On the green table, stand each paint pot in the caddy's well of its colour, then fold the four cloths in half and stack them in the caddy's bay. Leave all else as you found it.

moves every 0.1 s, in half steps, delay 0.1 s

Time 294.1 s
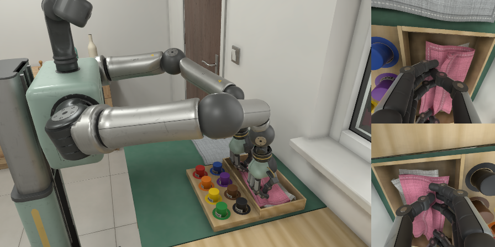C527 R563668445514599504405515474000t500495642i523501643m500512647r477502644e514565386 L552669483515599504595485526000t500504644i523502643m500492648r477505643e485573522

Lt500499499i500494503m500506497r500493503
Lt500502500i500494503m500504498r500492503
Lt500501499r500495502
Lt500499499m500504498r500498501
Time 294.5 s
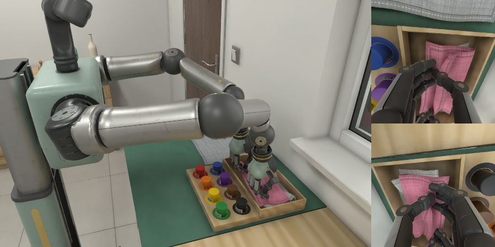C527 R563668445514599504405515474000t500495642i523501643m500512647r477502644e514566386 L552669483515599504595485526000t500506644i523496646m500492648r477499645e485573522

Rt500509496
Rt500505498i500502501m500491498r500502501
Rt500496501i500509502m500497499r500508502
Rt500489502i500513503m500502499r500512503
Rt500488502i500512502m500503499r500511502
Rt500490502m500504500
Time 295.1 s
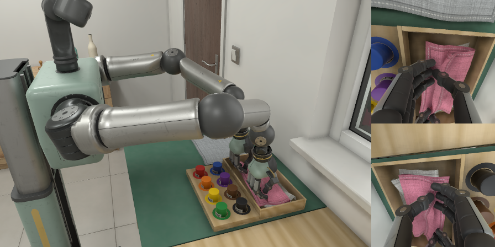C527 R563668445514599504405515474004t500490644i523510646m500512646r477510646e514566386 L552669483515599504595485526000t500507644i523496646m500493647r477498646e485573522

Rt500495501
hold
hold
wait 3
R498494501 L499494502
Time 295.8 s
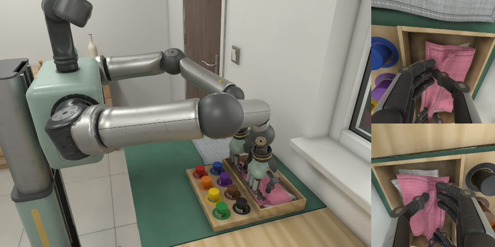C527 R563668445514599504405515474014t500483645i523515646m500515646r477515646e514566386 L552669483515599504595485526000t500507644i523496646m500493647r477498646e485573522

R498490501 L501490504
R499484502 L503486505t500501499i500498500m500501499r500497500
R501480502499498498500 L507484506501498498500t500506500i500494501m500496500r500493501
R503480503 L509484506501498496500t500509501i500492501m500494500r500490501
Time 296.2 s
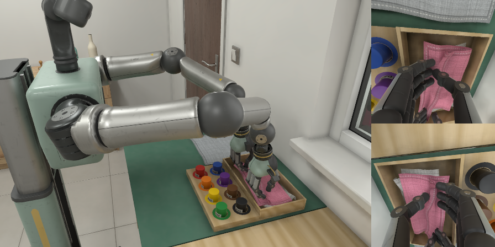C527 R564665445515599504405515473014t500483645i523515646m500515646r477515646e514564386 L554667484515599504595484527000t500508644i523494646m500492647r477495646e485572521

R503482503t500501500i500499500m500499500r500499500 L509484506501500496500t500504501i500497501m500498500r500496501
R507486504t500503499 L514486510501500496500t500504501i500497500m500497500r500495500
R511492505t500501500 L520492512502500494500t500504500i500497500m500497500r500496500
R513496506t500502499m500499500r500499500 L524494513502500492500t500503500
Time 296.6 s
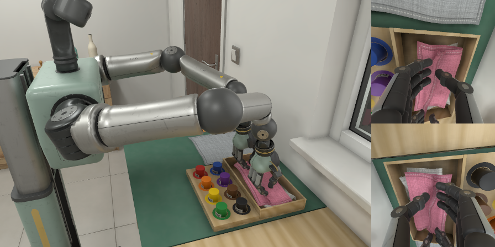C527 R565662445515599504405515473012t500484645i523514646m500514646r477514646e514563387 L557664485518598505595481527008t500513645i523489647m500488647r477489647e485571521

R514498504t500505498i500498499m500497499r500497499 L523496514502500492500i500497500
R514498504t500500501i500500501m500500501r500500501 L523496514502500492500
R515498504t500499501m500500501r500500501 L524496513502500494500
R514500504m500501500r500501500 L521498514502500494500m500500499
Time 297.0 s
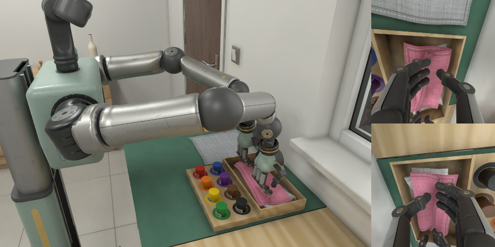C527 R569662446515599504405515473009t500486644i523514646m500513647r477513647e514563390 L563664488523597507593476526013t500516645i523486647m500486647r477486647e485571520

R512502503 L519502513502500494500
R510506503 L516506510
R508510502 L512510507
R506512502 L509512506
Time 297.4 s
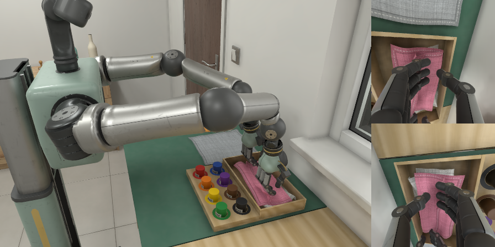C527 R572664447515599504405515473011t500485645i523514647m500514646r477514646e515565392 L568665490525596507593473526013t500516645i523486647m500486646r477486647e485573517

R504512501 L505510505
R502512501 L501510504
R498512499 L499510504
R498512499 L498510501
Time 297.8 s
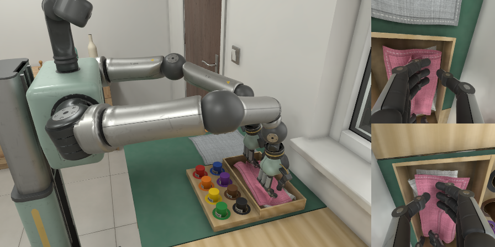C527 R574667447515599504405515473011t500485645i523514647m500514646r477514646e515567394 L569668491525596508593473526013t500516645i523486647m500486646r477486647e486576515

R498510499 L498510501
R498510501 L496508501
R496508501 L494506500
R492504500499500502500 L489504501498500501500
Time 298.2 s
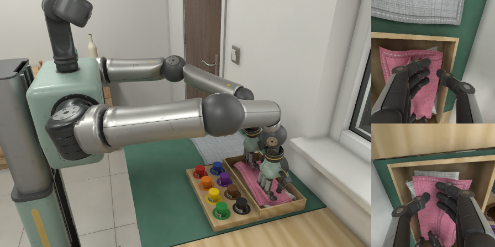C527 R574670447515599504405515473011t500485645i523514647m500514646r477514646e516568394 L570670491526596508593473526013t500516645i523486647m500486646r477486647e486578515

R490502499499500504500 L484502500497500505500
R490500499499500504500 L482500497498500508500
R490498499499500504500 L482498497498500508500
R488498497499500504500 L482496497498500508500
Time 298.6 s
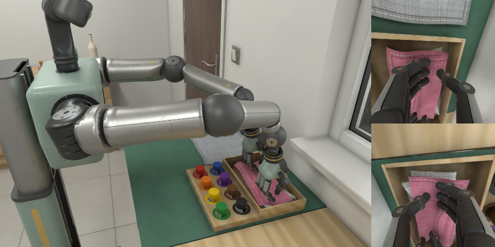C527 R572671446512599503405513473011t500485645i523514647m500514646r477514646e516569394 L567671490522597506594478527013t500516645i523486647m500486646r477486647e486578515

R488498499497500503500 L482496499498500508500
R490498499497500503500 L480498497498500508500
R490498499498500506500 L482498497498500506500
R488498497 L482498497498500508500
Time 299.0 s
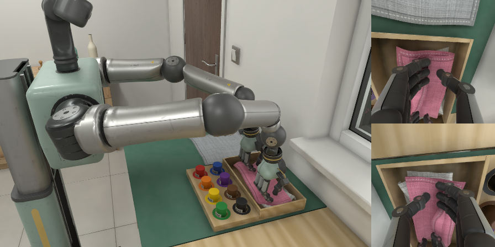C527 R570671446509600502404509473011t500485645i523514647m500514646r477514646e516569395 L564671489516599504595483527013t500516645i523486647m500486646r477486647e486578514

R488498499499500504500 L482498499498500508500
R488498499499500504500 L480498497498500508500
R488498499499500504500 L480500499498500508500
R488498499498500506500 L480500499498500508500
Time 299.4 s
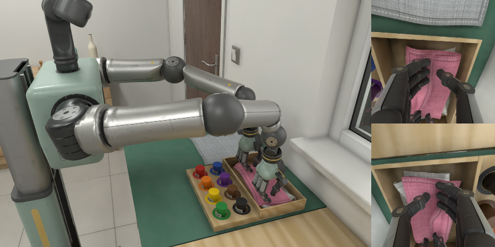C527 R568671445506600501404506473011t500485645i523514647m500514646r477514646e516569395 L561670488510599503596489527013t500516645i523486647m500486646r477486647e486578512

R488498499 L482500497497500505500
R488500499497500503500 L482500497497500505500
R488498497497502503500 L480500499498500508500
R488498499498500506500 L480500499498500508500
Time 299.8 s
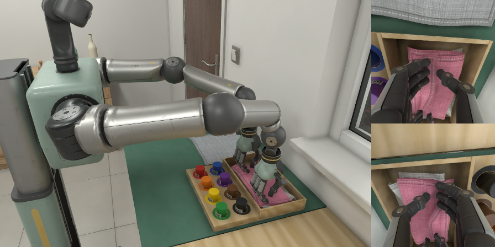C527 R566671445502600500404502473011t500485645i523514647m500514646r477514646e516569396 L557671487504600501596495527013t500516645i523486647m500486646r477486647e486579512

R488498497498500506500 L480500497498500506500
R488498497499500504500 L480500497498500506500
R488498499499500504500 L480500497498500508500
R488498499499500504500 L480500497498500508500
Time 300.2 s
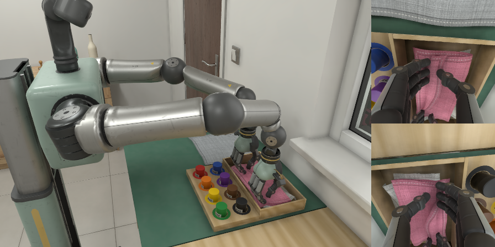C527 R564671444499600499404499473011t500485645i523514647m500514646r477514646e516569396 L554671486500600500596500527013t500516645i523486647m500486646r477486647e486579511

R488498499499500504500 L482500497498500506500
R490498497499500504500 L485498500498500506500
R492498500 L487498501
L489498501
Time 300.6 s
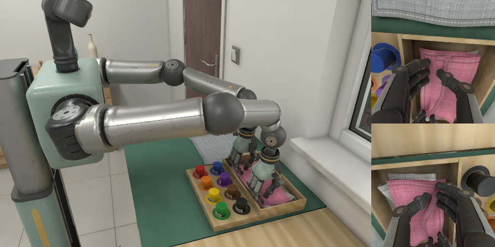C527 R562671443496600499404496473011t500485645i523514647m500514646r477514646e516569396 L551672485495600499596505527013t500516645i523486647m500486646r477486647e485580509

hold
hold
hold
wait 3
L491500502
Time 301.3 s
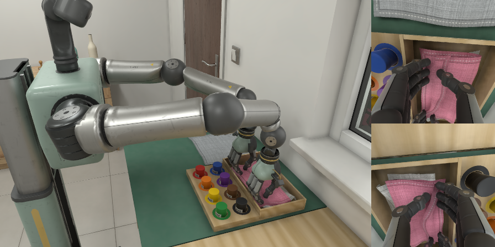C527 R562671443496600499404496473011t500485645i523514647m500514646r477514646e516569396 L551672485495600499596505527013t500516645i523486647m500486646r477486647e485580510

hold
hold
hold
R496496499499504504500 L496492501
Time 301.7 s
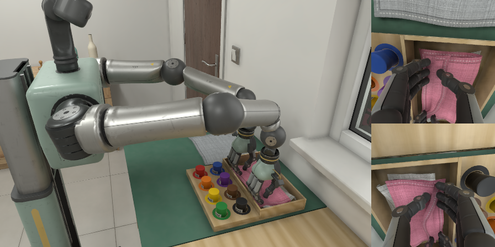C527 R562671443496600499404496473011t500485645i523514647m500514646r477514646e516569396 L551672485495600499596505527013t500516645i523486647m500486646r477486647e486580510

R496496501498506508500t500498500i500501499m500501500r500501500 L496488501501500498500
R497496503496510514500 L495482503501500496500
R497494503496514515500i500501500 L493480504501500496500
R497492503498514516500 L493478504499500496500
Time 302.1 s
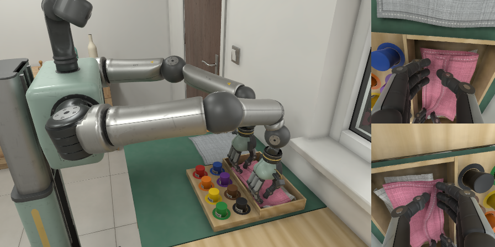C527 R562670444487599497403486480013t500483645i523515646m500515646r477515646e517571403 L550669485497600499596503527013t500516645i523486647m500486646r477486647e486577513

R496494501498516516500t500498500i500502500m500502500r500502500 L492476506500500494500t500502500i500498500m500498500r500498500
R496496501498518516500t500495500i500505500m500506500r500506500 L488476515t500505500i500495500m500495500r500494500
R497494503498522514500t500494500i500506500 L481476526501500496500t500508500i500491500m500491500r500491500
R497494503501524513500e496516547 L476474535t500511500i500489500m500489500r500489500e490468551
